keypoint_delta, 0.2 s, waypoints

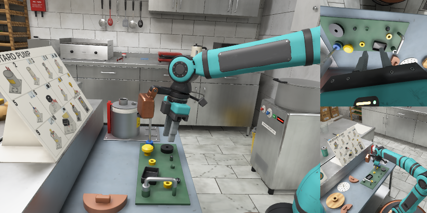R 45 319 680, -16 99 -5, 33 1 -94, 34. Camera 469, 2 31 95, 100 -5 0

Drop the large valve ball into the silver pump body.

R541560442497500496499500496
